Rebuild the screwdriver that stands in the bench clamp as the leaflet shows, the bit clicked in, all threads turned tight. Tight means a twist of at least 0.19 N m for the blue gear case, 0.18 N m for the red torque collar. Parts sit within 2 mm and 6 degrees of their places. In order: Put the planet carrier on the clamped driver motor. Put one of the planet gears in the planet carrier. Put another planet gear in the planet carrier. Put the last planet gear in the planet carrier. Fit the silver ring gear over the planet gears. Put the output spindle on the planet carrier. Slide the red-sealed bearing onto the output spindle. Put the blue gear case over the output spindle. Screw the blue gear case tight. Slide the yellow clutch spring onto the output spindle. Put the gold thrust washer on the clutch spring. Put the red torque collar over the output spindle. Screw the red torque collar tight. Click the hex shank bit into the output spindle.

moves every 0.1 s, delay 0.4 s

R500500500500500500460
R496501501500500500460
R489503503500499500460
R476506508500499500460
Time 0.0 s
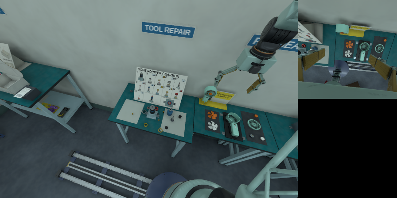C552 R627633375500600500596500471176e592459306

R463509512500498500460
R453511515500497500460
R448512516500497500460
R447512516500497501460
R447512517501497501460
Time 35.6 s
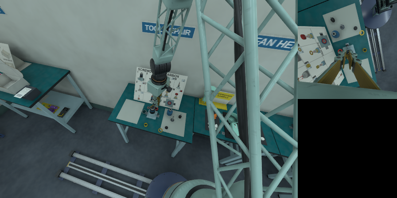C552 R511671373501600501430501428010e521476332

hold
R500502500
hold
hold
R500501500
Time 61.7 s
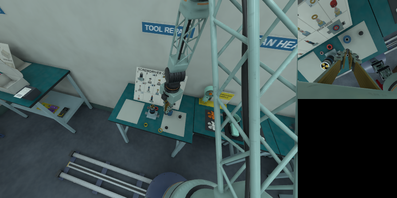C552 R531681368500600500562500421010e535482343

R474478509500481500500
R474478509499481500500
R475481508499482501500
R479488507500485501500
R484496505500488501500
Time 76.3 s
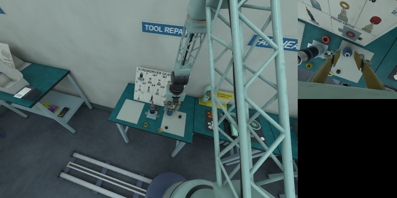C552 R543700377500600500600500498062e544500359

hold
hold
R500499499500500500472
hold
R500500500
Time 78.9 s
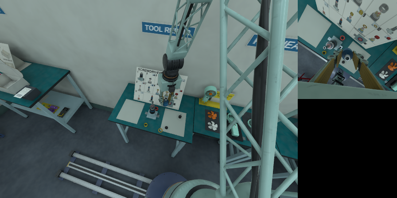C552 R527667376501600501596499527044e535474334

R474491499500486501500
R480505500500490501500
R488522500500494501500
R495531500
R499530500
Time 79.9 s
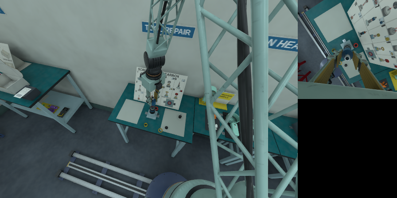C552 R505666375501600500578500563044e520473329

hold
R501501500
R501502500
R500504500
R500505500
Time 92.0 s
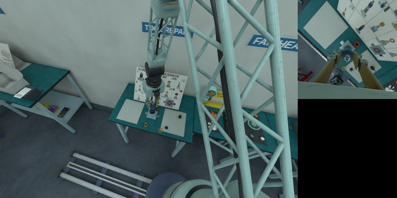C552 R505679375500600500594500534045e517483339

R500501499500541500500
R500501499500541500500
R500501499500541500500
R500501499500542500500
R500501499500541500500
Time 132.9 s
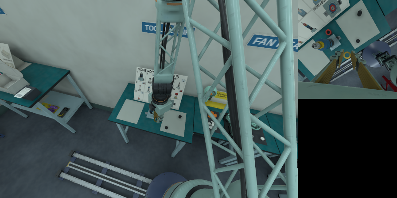C552 R512678351499600504551504414033e519475330

R491478526499498499500
R497493529499499499500
R503510532500499499500
R506518531
R506518524
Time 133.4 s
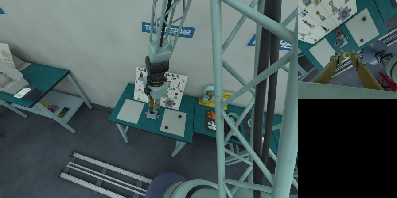C552 R506658360499600500554501416033e521465318

R504512516
R502506507
hold
hold
hold
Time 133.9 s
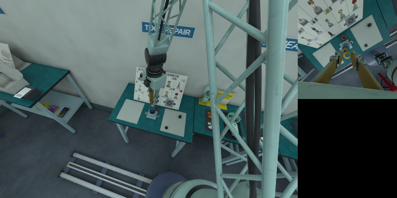C552 R506661374500600498556498417033e522471326

R500505500
R500509500
R500511500
R500508500
R500504500
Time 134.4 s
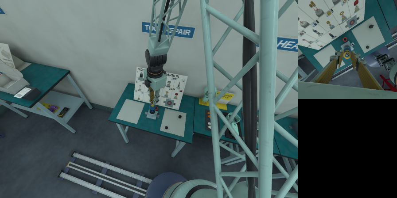C552 R507663376500600500556500417033e522472328

hold
hold
R500502500
R500505500
R500507500
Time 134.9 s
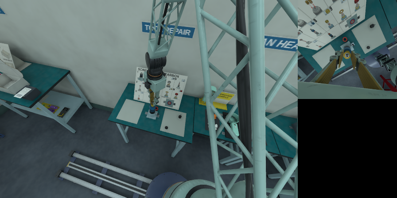C552 R507667376500600500556500417033e521474331

R500507500
R500505500
hold
R500501500
hold
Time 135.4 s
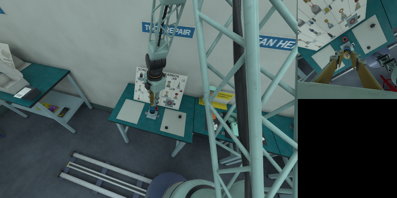C552 R507669376500600500556500417033e521475332

hold
R500501500500500500510
hold
hold
hold
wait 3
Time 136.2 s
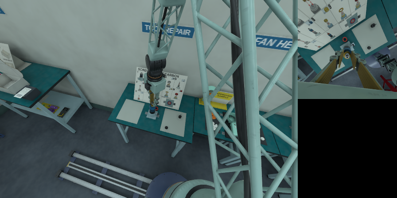C552 R507670376500600500556500417033e520476333

hold
R500491500
R501482500500500500507
R501476501500498500500
R502479503500495500500
R504493507500490500500
R506508509500485500500
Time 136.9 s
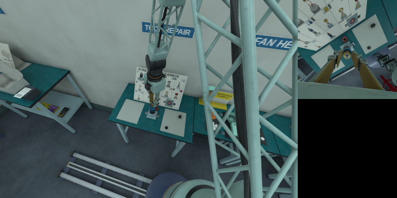C552 R507669376500600500556500417043e521476332

R507523512499482500500
R507528513499481500500
R508529513500481500500
R508529514501480500500
R507529513501480500500
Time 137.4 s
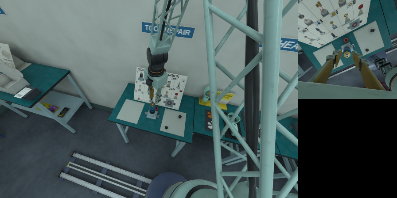C552 R509664379500600500569500427050e523474331

R507530512501481500500
R507533511502484500500
R506535509502487500500
R503538505501492500500
R501540503501496500500
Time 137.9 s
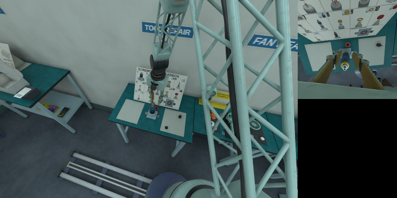C552 R513679386500600499590499456050e524487345

R501534501
R501523500
R500511499
hold
hold
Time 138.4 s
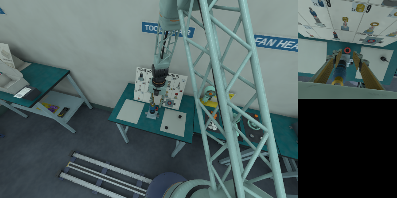C552 R515696389500600498596500472050e523499355

hold
R500504500
R500508500
R500513500
R500514500
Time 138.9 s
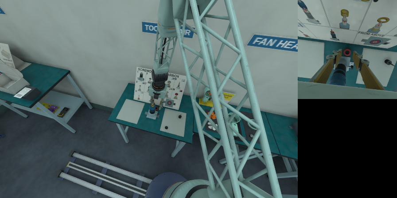C552 R515703389500600500596500472050e522504359

R500511500
R500507500
R500503500
hold
hold
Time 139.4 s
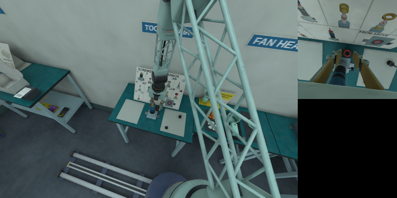C552 R515707389500600500596500472050e521508362

R500500500500499500471
hold
hold
hold
hold
hold
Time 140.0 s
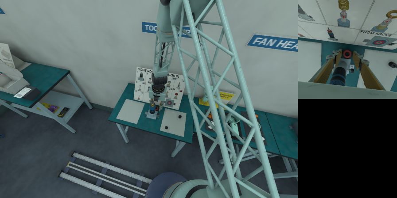C552 R515709389500600500596500472049e521510363

hold
hold
R500491500
R500480500
R500466500
R500458500
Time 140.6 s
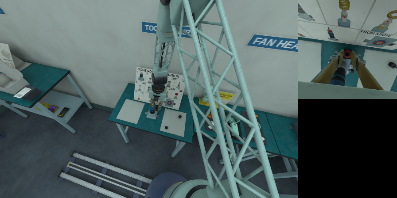C552 R515709389500600500596500473032e521510363

R500453500
R500452500
R500453500
R500454500
R499455500
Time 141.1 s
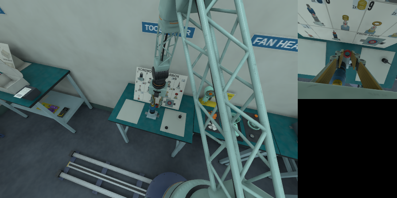C552 R515692389500600501596501473032e523495353

R499459499499498500500
R497467497499494500500
R496477495499489500500
R494487493499485499500
R494493491499482500500
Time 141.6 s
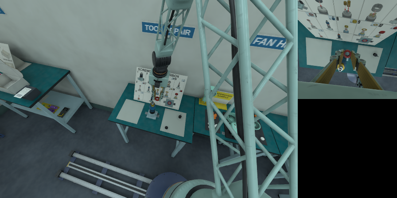C552 R515669389500600501596500473032e527478337

R493497490500481500500
R493498489500480500500
R493497489500480500500
R493496489499481500500
R493496490499481500500
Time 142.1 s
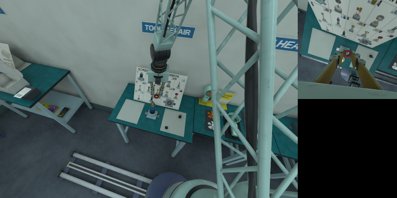C552 R512661385500600500600500500032e526473330

R493497489499481500500
R494498489499481500500
R494498490499481501500
R494499492499484501500
R495501494500487501500
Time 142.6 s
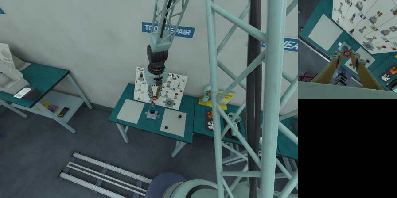C552 R508660380500600500594499535032e524471327

R497505496500492500500
R499507497500496500500
R500507499
R500505499
hold
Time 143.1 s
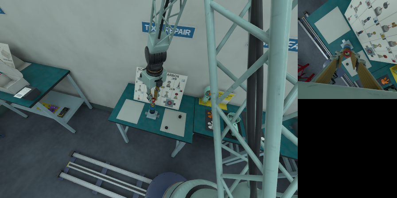C552 R506660376500600500582500557032e522470325

R500501500
hold
hold
R500501500
R500503500
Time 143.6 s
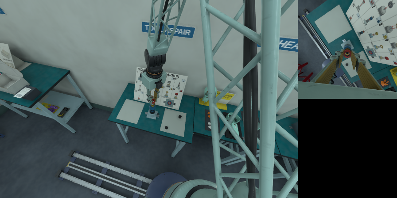C552 R505662375500600500581500559032e521471327

R500507500
R500510500
R500510500
R500508500
R500505500
hold
R500501500500499500500
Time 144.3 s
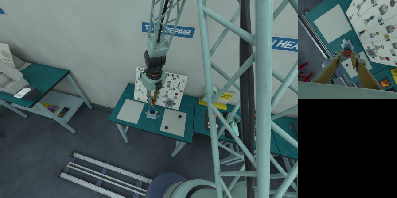C552 R505665375500600500581500559032e521473329

hold
hold
R500501500500517500500
R500501500500533500500
R500501500500541500500
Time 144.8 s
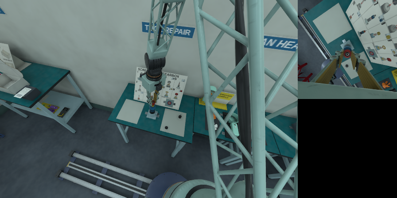C552 R505667375500600500581500559032e520474330

R500501500500542500500
R500501500500542500500
R500501500500542500500
R500501500500542500500
R500501500500542500500
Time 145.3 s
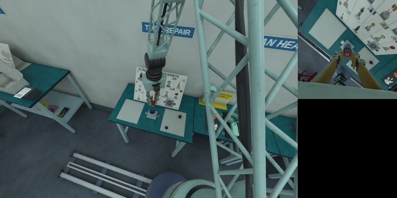C552 R505667375500600500598500519032e520474330

R500501500500541500500
R500501500500541500500
R500501500500542500500
R500501500500542500500
R500501500500542500500
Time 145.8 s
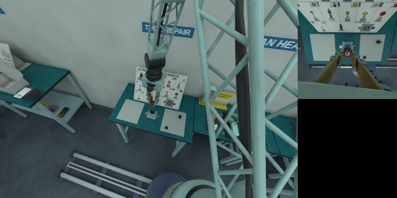C552 R505667375500600500585500447032e520474330

R500501500500541500500
R500501500500542500500
R500501500499542500500
R500501500500542500500
R500501500500541500500
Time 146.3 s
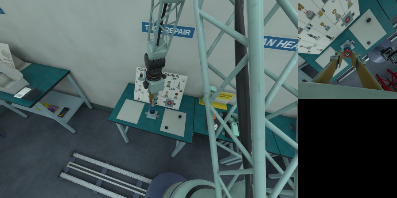C552 R505667375500600501533500406032e520474330

R500501500500541501500
R500501500500541501500
R500501500500541500500
R500501500500538500500
R500501500500525500500
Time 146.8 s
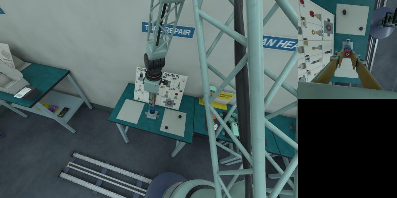C552 R505667375500600500454500411032e520474330

hold
hold
hold
R500501500500500500511
hold
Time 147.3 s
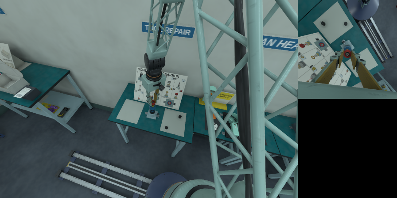C552 R505667375500600501412501452032e520474330

hold
hold
R500500500500490500500
R500500500500474500500
R500500500499462500500
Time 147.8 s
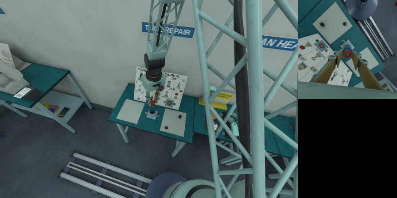C552 R505667375500600500412500453043e520474330

R500499500499458500500
R500500500500457500500
R500500500500457500500
R500500500500457500500
R500500500500457500500
